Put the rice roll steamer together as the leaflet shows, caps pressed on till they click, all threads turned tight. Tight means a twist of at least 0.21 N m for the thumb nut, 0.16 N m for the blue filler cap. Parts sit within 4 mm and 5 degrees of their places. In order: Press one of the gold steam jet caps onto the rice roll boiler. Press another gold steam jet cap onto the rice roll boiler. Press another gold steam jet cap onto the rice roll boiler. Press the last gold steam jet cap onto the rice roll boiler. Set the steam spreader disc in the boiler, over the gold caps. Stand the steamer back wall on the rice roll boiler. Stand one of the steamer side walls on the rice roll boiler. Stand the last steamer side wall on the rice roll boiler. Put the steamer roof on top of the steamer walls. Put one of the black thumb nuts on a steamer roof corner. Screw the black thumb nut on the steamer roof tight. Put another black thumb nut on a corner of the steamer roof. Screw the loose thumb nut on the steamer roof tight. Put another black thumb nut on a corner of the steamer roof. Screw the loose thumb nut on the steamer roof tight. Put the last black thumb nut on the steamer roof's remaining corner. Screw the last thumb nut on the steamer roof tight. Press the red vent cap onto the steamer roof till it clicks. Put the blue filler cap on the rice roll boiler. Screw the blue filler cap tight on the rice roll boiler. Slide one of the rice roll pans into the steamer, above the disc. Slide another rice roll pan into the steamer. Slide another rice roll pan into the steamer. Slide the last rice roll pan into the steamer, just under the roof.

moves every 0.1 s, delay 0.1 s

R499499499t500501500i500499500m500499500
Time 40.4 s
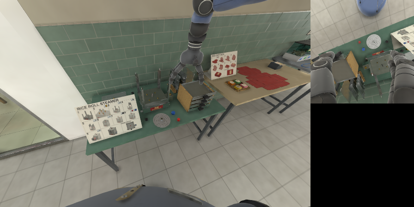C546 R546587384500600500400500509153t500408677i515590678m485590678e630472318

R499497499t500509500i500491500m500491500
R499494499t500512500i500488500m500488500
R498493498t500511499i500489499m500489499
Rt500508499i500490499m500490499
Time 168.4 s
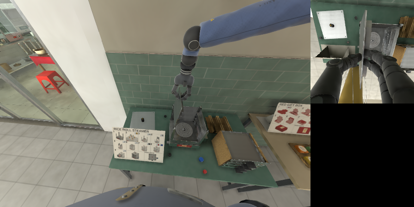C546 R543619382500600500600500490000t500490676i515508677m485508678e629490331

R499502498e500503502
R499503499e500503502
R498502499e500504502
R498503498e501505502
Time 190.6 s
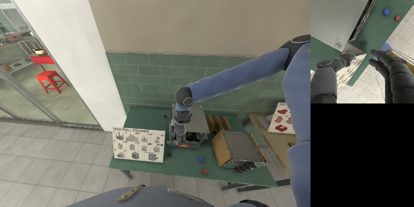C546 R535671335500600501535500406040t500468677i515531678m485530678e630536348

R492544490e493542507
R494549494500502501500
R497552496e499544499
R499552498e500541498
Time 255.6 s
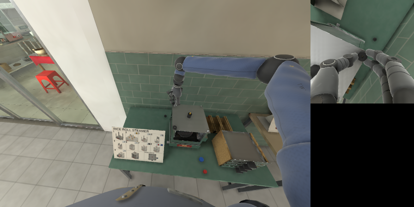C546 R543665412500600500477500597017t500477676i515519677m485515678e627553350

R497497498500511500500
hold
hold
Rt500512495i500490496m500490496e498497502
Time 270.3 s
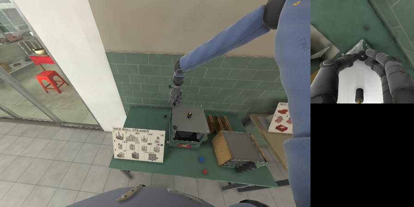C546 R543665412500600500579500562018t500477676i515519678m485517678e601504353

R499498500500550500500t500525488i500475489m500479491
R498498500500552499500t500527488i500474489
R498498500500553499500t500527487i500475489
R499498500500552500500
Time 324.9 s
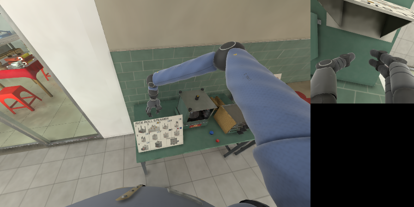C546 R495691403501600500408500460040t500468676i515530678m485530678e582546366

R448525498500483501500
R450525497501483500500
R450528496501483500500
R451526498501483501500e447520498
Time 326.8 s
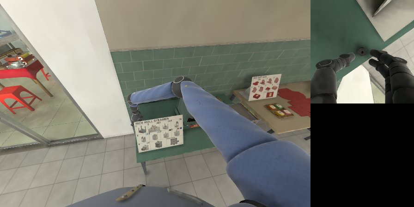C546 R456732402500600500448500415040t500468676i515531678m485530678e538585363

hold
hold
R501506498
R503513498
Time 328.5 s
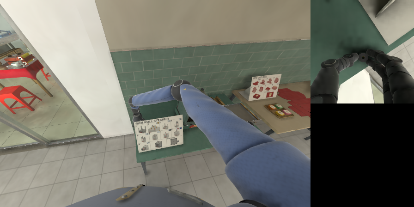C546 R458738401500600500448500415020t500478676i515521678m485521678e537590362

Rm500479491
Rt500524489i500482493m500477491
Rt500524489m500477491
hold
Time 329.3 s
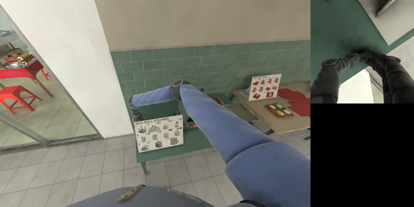C546 R458738401500600500448500415013t500482675i515515676m485521678e537590362

R500474499500499501500
R500465498500497501500
R502457499500493500500e508468508
R502450499500488500500e506461509
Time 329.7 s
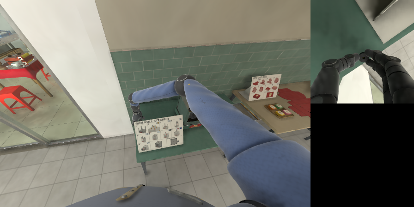C546 R458727401499600500450500413014t500482675i515515676m485521678e542583364

R506447499500485499500e511456507
R513447499499484499500e516457506
R521449500499483500500e522457506
R528453500499483500500e528458504
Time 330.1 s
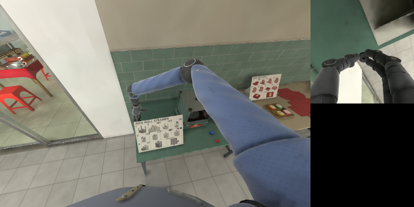C546 R462705401500600501470501405015t500482675i515516676m485521678e548564367

R535456500499483500500e532459501
R538459499499484500500e534461499
R540461500499484500500
R540464498499484499500
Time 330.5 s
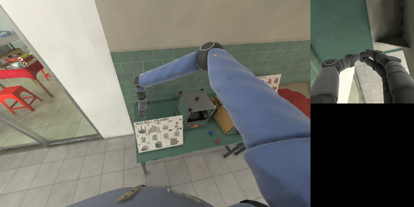C546 R476687402499600501494501400015t500482675i515517677m485521678e561545368

R540460501499484499500
R539462500499485499500
R540462500499484500500
R541462499499484500500e532465488
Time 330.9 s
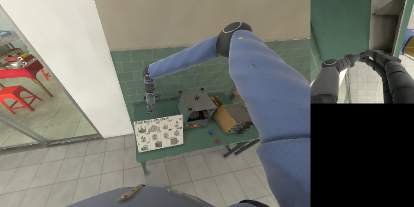C546 R493671402500600501517501401015t500482675i515517677m485521678e577530365

R543466500500484499500e532465486
R545470500500484499500e533471485
R547477500499484500500i500483493m500473488e536478484
R551482500499483500500
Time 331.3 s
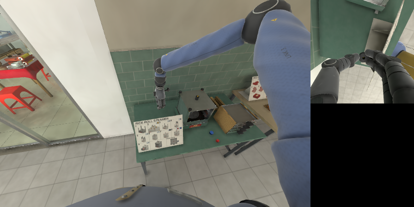C546 R511658402500600501540501408015t500482675i515517677m485521678e592515359

R552488500499483500500e542495484
R553494500500484499500e546506485
R554497500500485499500e544508484
R553499500500485499500e545513483
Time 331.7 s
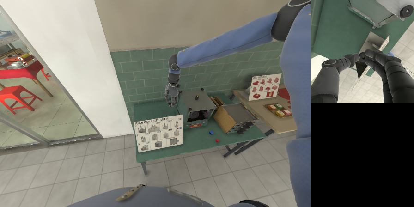C546 R534655403500600501561501420015t500482675i515517677m485521678e610511352

R552499499500484500500e543511481
R553499500500484500500e543513480
R553498500500484499500e540515480
R554499500500485499500e536510479
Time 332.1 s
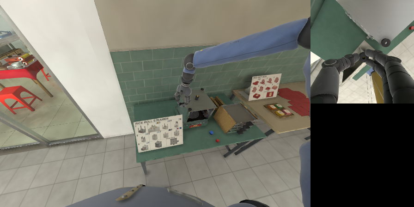C546 R557655403499600500577501437015t500482675i515517677m485521678e629515343

R553499500500485500500e536511477
R553498500500484500500e536513476
R554499499500484499500e532511477
R553498500500484499500e530512477
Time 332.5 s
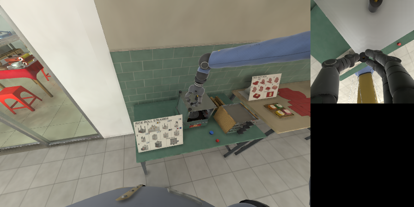C546 R580655403499600500590501456015t500482675i515517677m485521678e645519333

R553498501500485499500e529514477
R553499500500485499500e527512477
R553498500501484500500e521503479
R552498500501484500500e521508479
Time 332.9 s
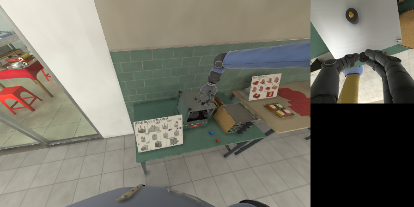C546 R603655404499600500597501478015t500482675i515517677m485521678e657523323

R552497500500485499500e521515480
R550499499500486499500e518513482
R545498500500487499500e512504486
R537498500501489499500e508501490
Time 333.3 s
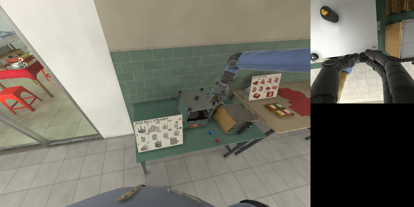C546 R625655404499600500600501499015t500482675i515517677m485521678e666526313

R526501500501492499500
R515505499500495499500
R507506499t500520492i500487496m500476490
Rt500516494i500490497m500479491
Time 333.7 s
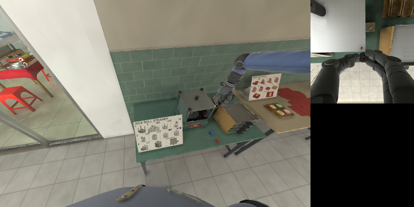C546 R635656405500600500599500510015t500482675i515517677m485521678e669527310

hold
R498498499
hold
hold
hold
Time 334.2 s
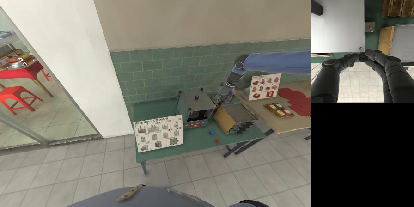C546 R635657405500600500599500510015t500480676i515516677m485520677e669527310

hold
R498498499
hold
hold
R498498499
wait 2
R495501503
R492505507
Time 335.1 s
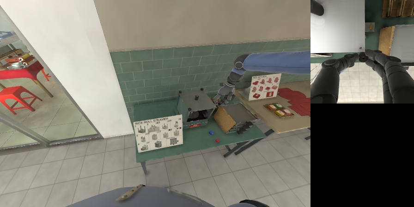C546 R635657405500600500599500510015t500480676i515516677m485520677e669527310

R492508508
R495509504
R497508501
R498505499
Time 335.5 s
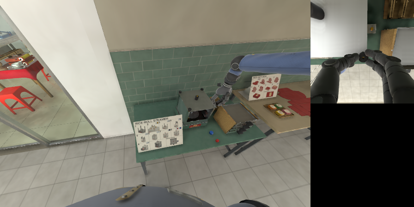C546 R633661408500600500599500510015t500480676i515516677m485520677e666529314

R499504499
R499506499t500521491i500489496m500478491
R499508499t500524489i500487495m500476490
R499510499t500526487i500485494m500474488
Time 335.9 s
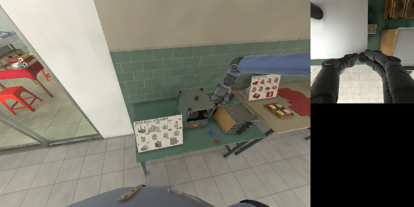C545 R633662408500600500599500510015t500480676i515516676m485520677e666530315

R499510499t500527486i500482492m500477491
R499510499t500527487
hold
hold
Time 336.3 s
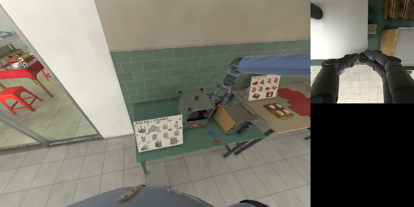C545 R633663409500600500599500510014t500481675i515516675m485520677e666531316

R499504499
R499500499
R499500499
R499500500
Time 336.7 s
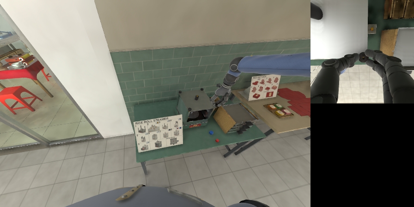C545 R633662409500600500599500510015t500481675i515516676m485520677e666530315

Rt500522490i500485494m500480492
R498495499t500519492i500487496m500482494
R498496500t500522490i500485494m500480492
R499498501t500518493i500488496m500483494
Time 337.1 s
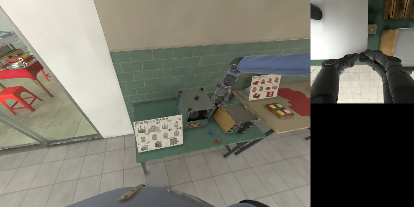C546 R633663408500600500599500510015t500481675i515517676m485521678e666530315

R499501500i500487495
R499503499t500519491i500486494m500481493
R499505499t500523490i500484493m500479492
R499505499t500522490m500480492
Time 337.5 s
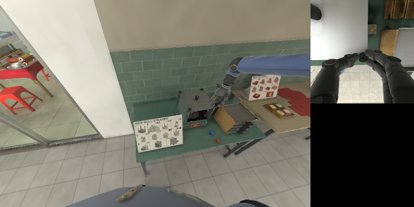C546 R633664409500600500599500510015t500481675i515516676m485520678e666531315

Rt500523490
Rt500526487i500483493m500478491
Rt500527486m500477491
hold
R499500500501503501500t500526487m500478491
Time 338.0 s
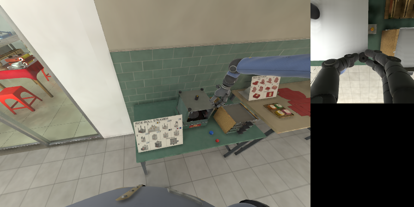C546 R633665409500600500599500510015t500480675i515515676m485520677e666532316

R499500500501518501500t500524489i500485494m500480493
R500500500500535500500t500522490i500486495m500481493e501510501
R501500500500546500500t500521491i500487495m500482494
R501500500500550500500t500520491i500488495m500483494
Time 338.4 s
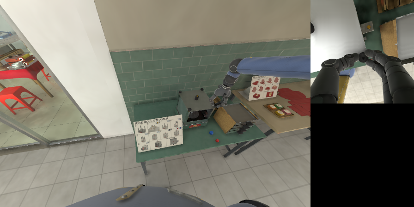C545 R633665409500600500597500477015t500480675i515516676m485520677e666533315

R501500500500552500500
R501500499500552500500m500483494e502514500
R501500499500552500500t500519492i500489496m500484494
R501500498500552500500
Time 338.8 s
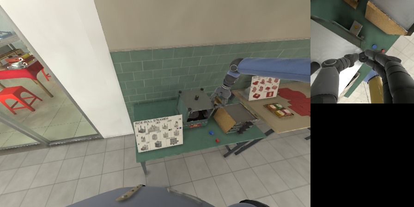C546 R634665409500600500556500417015t500480675i515516676m485520677e668538314

R501500498500552500500
R501500497500552500500e504512496
R500500497500551500500
R500499497500551500500
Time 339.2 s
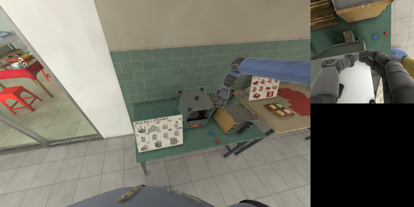C546 R634664409500600500485500401015t500480676i515516676m485520677e670542312

R499499496500551500500e503511497
R499500496500550500500e502509498
R498499496500549500500
R498499496499549500500
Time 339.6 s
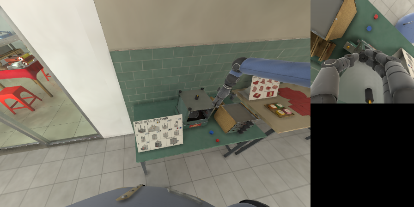C546 R634664408499600501423500437015t500480676i515516676m485520677e671545310

R498499497499549500500
R497499497499550500500e500511501
R497499497500550500500
R496499497500549500500
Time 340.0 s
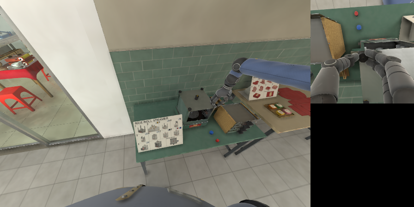C546 R634665407499600500400499503015t500480676i515516676m485520677e672550309

R496499498499549500500e498508502
R496499498499549500500
R496499499499549500500
R496499499500549500500
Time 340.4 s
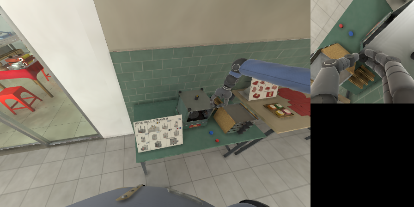C546 R633665407500600500427500568015t500480676i515516676m485520677e672554309

R496499500500549500500e498508503
R496499500499549500500e497508503
R496499501499550500500e497507502
R496499501500548500500e498508503
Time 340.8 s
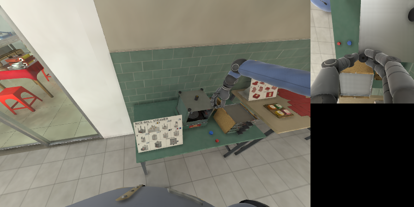C545 R633665407500600500489500599015t500480676i515516676m485520677e672557309

R497499501500544500500e497495505
R497499501500537501500
R497499501500523501500e498485505
R498499500
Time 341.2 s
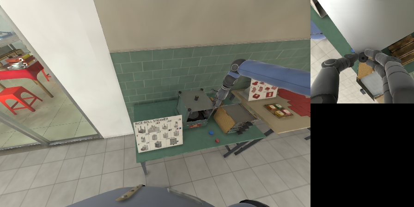C545 R633666408500600500547500588015t500480676i515516676m485520677e672557310

hold
hold
R499498500500499500500t500515494i500492497m500489497
R501498501500498500500t500505498i500497499m500496499e498495503
R501498501500497500500t500499500i500501500m500501500e498492503
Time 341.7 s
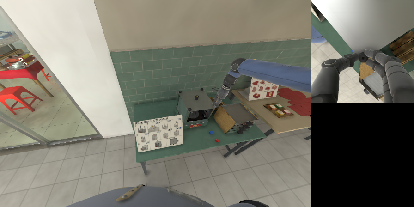C545 R633665408500600500549500587016t500480676i515516676m485520677e671552311

R500498501501493500500t500499500i500502500m500503500e497491503
R500498500501479500500t500498499i500504500m500504500
R500498499500464500500t500498499i500505500m500505500
R500498499500454500500t500498499e497494504
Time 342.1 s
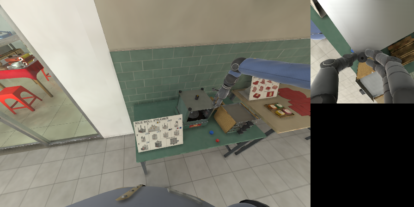C546 R633664408500600500536500593022t500475676i515517676m485522677e671548311

R499497499501450500500t500499500m500502500
R498497499501449500500e497489503
R498498499501448500500
R499497499500448499500i500503501
